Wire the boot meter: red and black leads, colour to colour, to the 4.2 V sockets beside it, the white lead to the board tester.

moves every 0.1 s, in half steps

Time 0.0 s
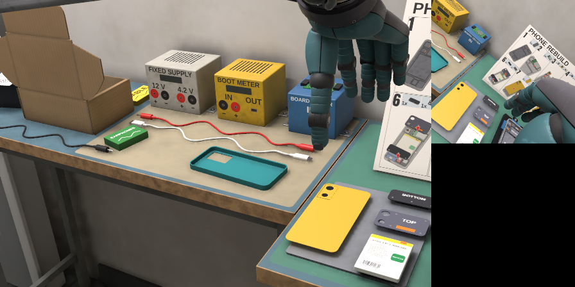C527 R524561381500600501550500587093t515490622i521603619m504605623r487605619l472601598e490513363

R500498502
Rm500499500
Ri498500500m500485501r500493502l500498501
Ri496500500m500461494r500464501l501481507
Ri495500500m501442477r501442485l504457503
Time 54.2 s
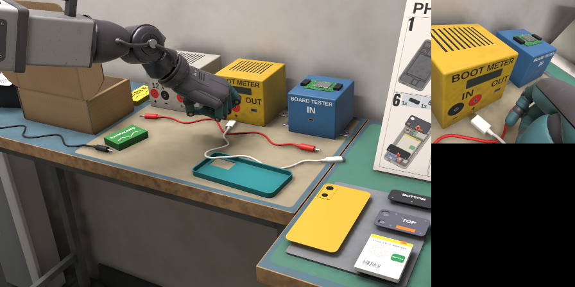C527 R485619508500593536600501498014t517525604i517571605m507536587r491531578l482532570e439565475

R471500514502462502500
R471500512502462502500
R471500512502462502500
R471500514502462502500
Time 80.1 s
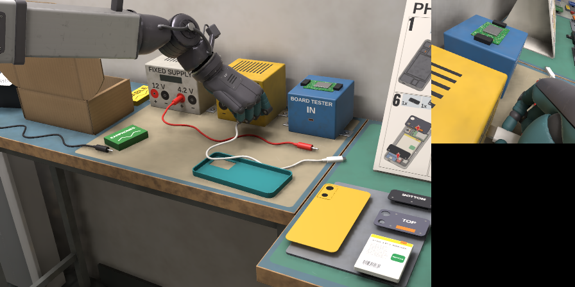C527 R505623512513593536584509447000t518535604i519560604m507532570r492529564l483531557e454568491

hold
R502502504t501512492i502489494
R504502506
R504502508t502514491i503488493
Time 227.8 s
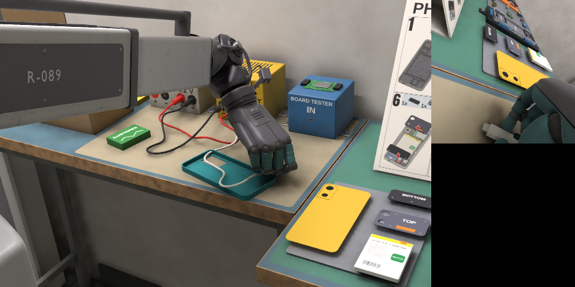C527 R513629461506600495555493416000t518536604i519559604m507533575r492529569l483531560e482573463

R500506500r500500499l500500502
hold
Rm500500501r500501500l500501502
hold
Ri500497498m500500501l501500502
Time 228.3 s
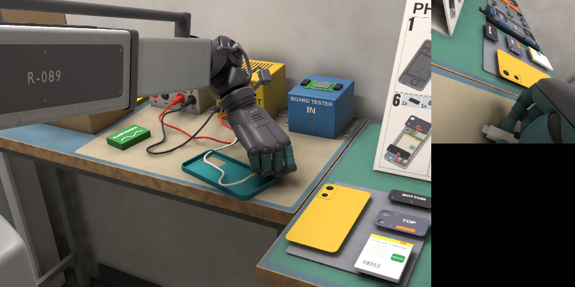C527 R512630461506600495554493416000t517535604i519558604m507533577r492530569l483531562e482573463

R502502500496500502500m500501502r499500500l501500502
R502504500r500500501l501500502
R502506500496500502500m500501502l500500502
R502506500498500500500
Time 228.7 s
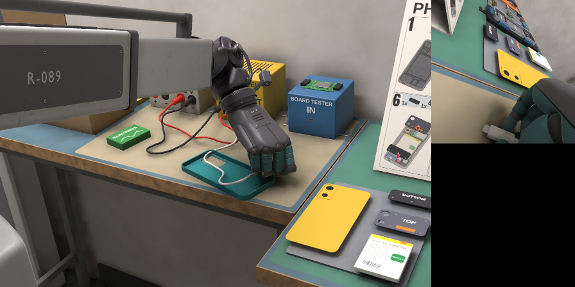C527 R513630461505600493554492417000t517535603i519558604m507534578r492530571l483531563e482574465

Ri500498499m500500502l500501502
Rr499500500
hold
Rt500500501
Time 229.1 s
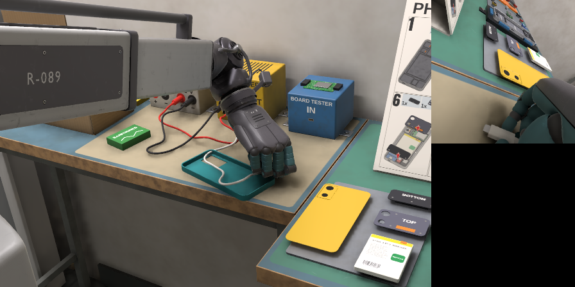C527 R513630461505600493554491417000t517535603i519559604m507534580r492530572l482531564e482575465

hold
hold
R500504500498500500500
hold
hold
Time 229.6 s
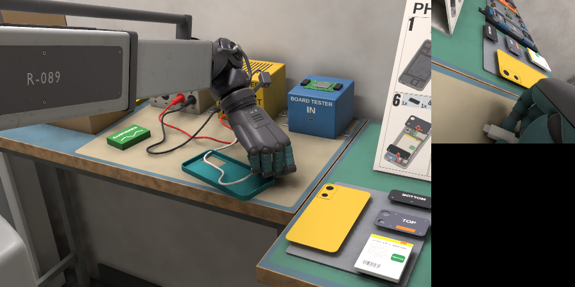C527 R512630461505600492554490417000t517535604i519559604m507534580r491530572l482531565e482575465

Rt500501499i500497498m500501501r500500501l501500502
R502502500t500505498i501493497m500501500r500500499l501500501
R502500500t501509496i502490495m500500497r500499496l501500498
Rt501510495i502489494m500499496l502500496
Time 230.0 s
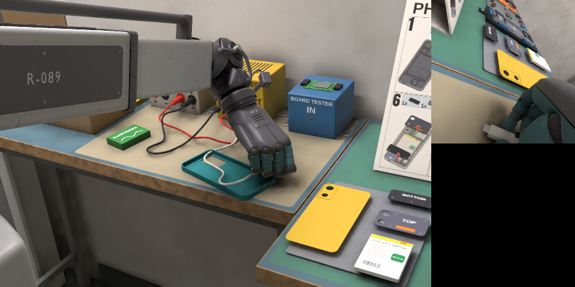C527 R513630461505600492554490417000t517535604i519558603m507534580r492530572l482531565e482575465

R502494502t501511494i502489493m500499496r500499496
R502490504m500499496r500499496l501500496
R502492502m500499496r500499496
R502496500t502510494m500499496r500500496l500500497
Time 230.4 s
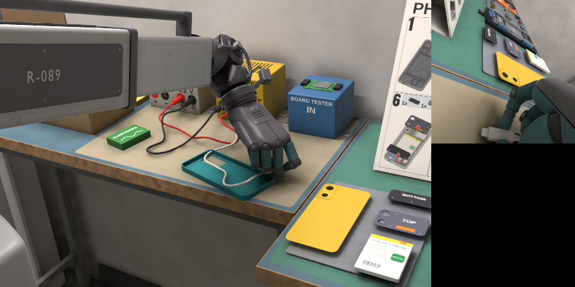C527 R513629462505600492554490417000t516537604i524557603m507533574r492529567l483531559e482573465

Rt503510494i498489493m500499496r500500496l501500498
hold
hold
hold
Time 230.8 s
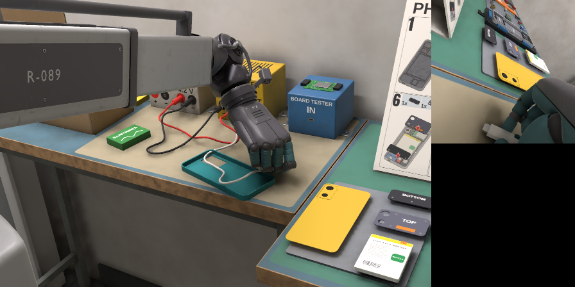C527 R513629462505600492554490417000t518536605i519558604m507532571r492529564l483531557e482573465

hold
R502498502
R502496502t502517489i504484489l501500501
R502494502t503522484i505480484
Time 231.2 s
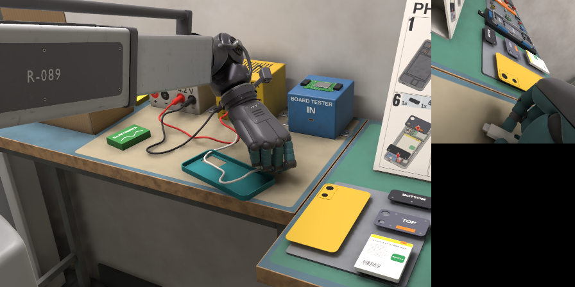C527 R513628462505600492554490417000t518536604i519557604m507532571r492529564l483531557e482573466

R504494502t503522483
Rt503523483i505479483
hold
hold
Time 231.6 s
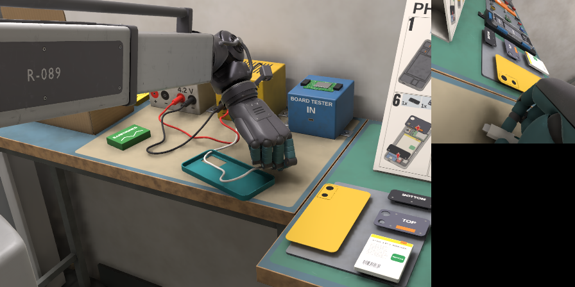C527 R513628462505600492554490417000t518537604i519557603m507532571r492529564l483531557e482572466

R507480512508492496500
R515462525514482493500
R520464533521476491500
R524478539523474489500
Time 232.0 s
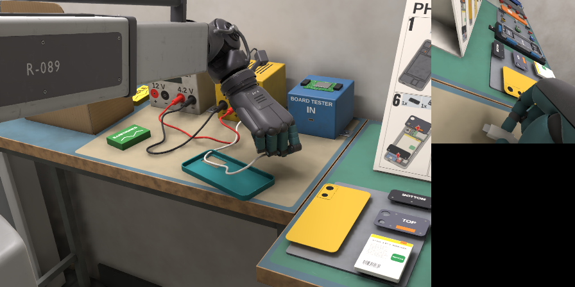C527 R516622467510600502563495422000t517537604i519557603m507532571r492529564l483531557e481566464

R528488542523474489500
R528496544523474489500
R528502546525474487500
R527504548525474487500
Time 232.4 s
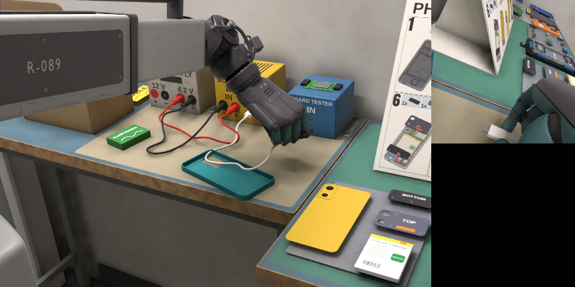C527 R521620477515597520576501435000t517537604i519557603m507532571r492529564l483531557e480565460

R531510550521476489500
R535514552519480491500
R531518548512486495500
R524518535508492496500
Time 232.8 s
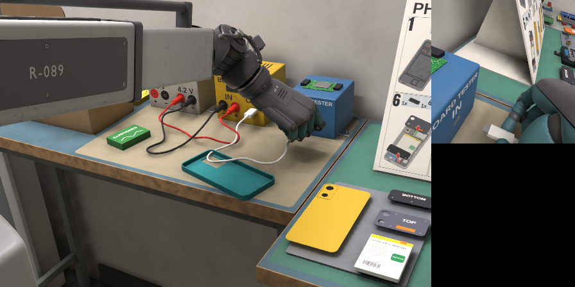C527 R528623488517592534585504447000t517537604i519557603m507532571r492529564l483531557e483569461

R513512519504496498500
R506504506t504523482i505480484m500501499
hold
hold
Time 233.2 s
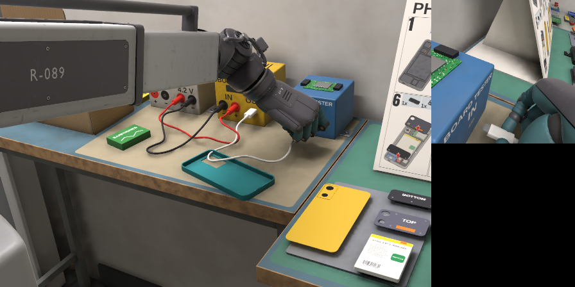C527 R530624491517592536586504449000t518537604i519557603m507532570r492529564l483531557e485571462

R506500508494504502500
R509500517490506505500
R509500517488508507500
R506498508490508505500
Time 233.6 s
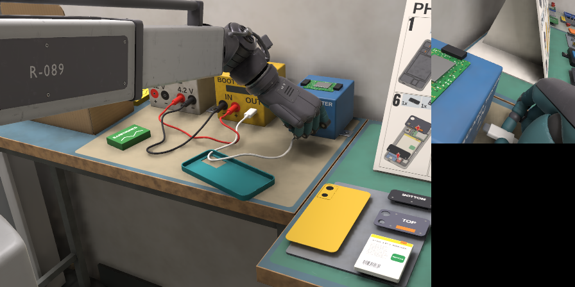C527 R531624493516594530584503445000t518537604i519557603m507533570r492529564l483531557e487570468

R504498506494504504500
R504498506
R504500506
R504500504
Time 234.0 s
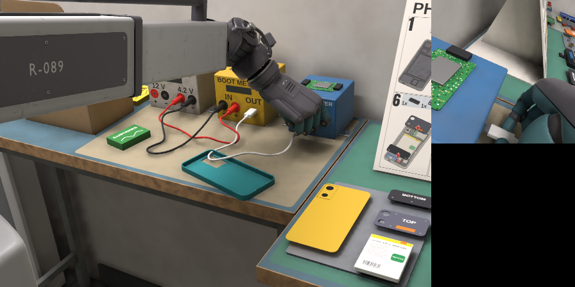C527 R531624494515595527583503444000t518537604i519557603m507533570r492529564l483531557e488569471

R504500504
hold
hold
R502500502
R500500500
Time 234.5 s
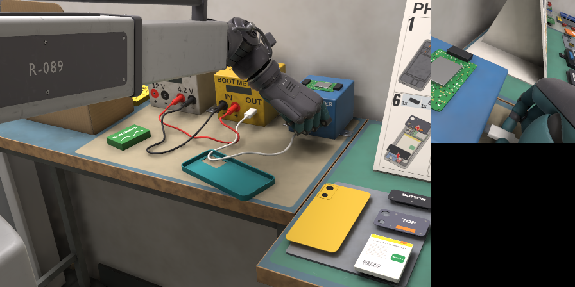C527 R531624494515595527583503444000t518537604i519557604m507533570r492529564l483531557e489569471

hold
R500500502
R500500504
R502500506
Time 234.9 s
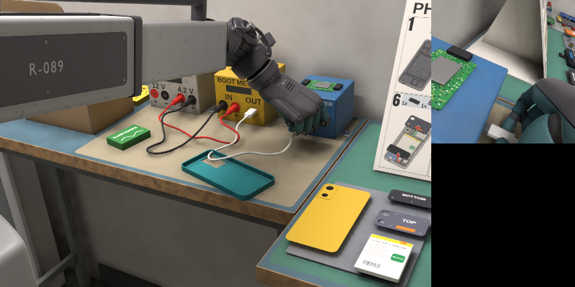C527 R531624494515595527583503444000t518537604i519557604m507533570r492529564l483531557e488569471

R504500506
hold
hold
hold
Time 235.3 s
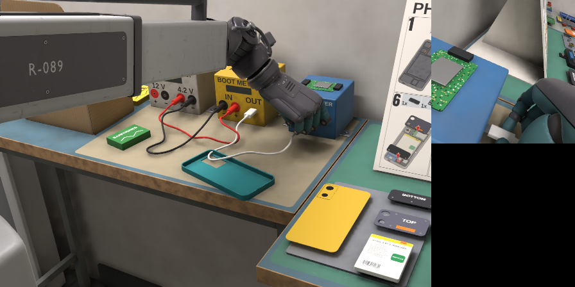C527 R531624494515595527583503444000t518537604i519557604m507533570r492529564l483531557e488569472

R500502502
R498502500
hold
R500500500
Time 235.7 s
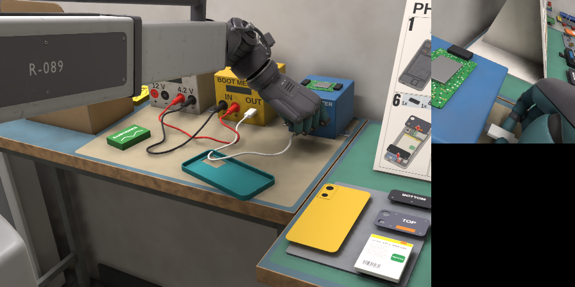C527 R531624494515595527583503444000t518537604i519557604m507533570r492529564l483531557e488569471

R502500502
hold
R504500504
R504500506
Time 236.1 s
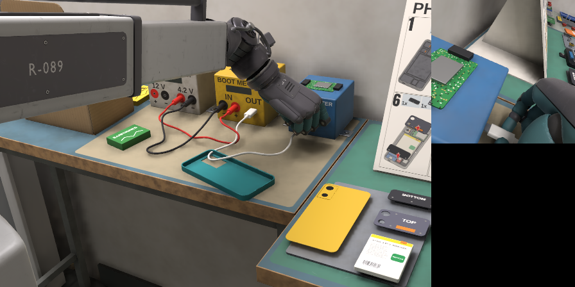C527 R531624494515595527583503444000t518537604i519557604m507533570r492529564l483531557e488569471

hold
hold
R504502506500502502500
R505502510
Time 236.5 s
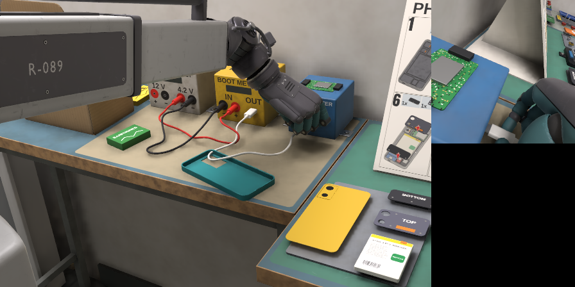C527 R531624494515595527582504443000t517537604i519557604m507533570r492529564l483531557e488569472

R507502512502504504500
R507502512
hold
hold
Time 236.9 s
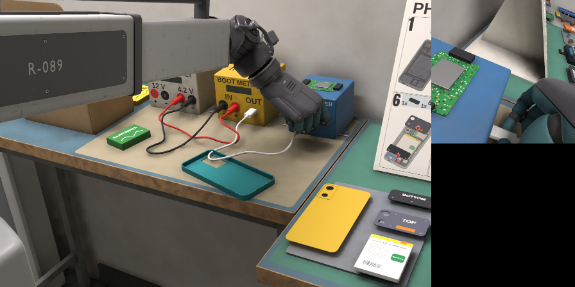C527 R532624495514595528581505442000t516538604i519558604m507533570r492529564l483531557e490569473

R505504512500502502500t506523480i506478483
R507504516500504502500t506524479i506477482
R509504517500504500500t506524480
R509502517500504500500t506522483i506476478
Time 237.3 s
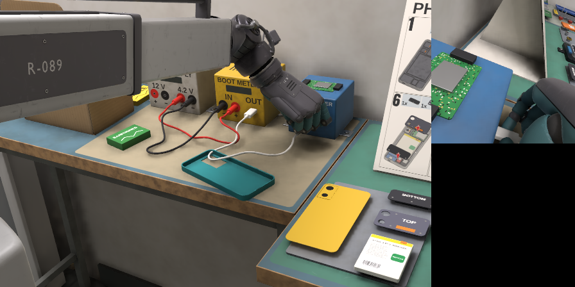C527 R532624496514595528579506439000t514539602i519558605m507533570r492529564l483531557e490569474

R507504516
hold
hold
hold
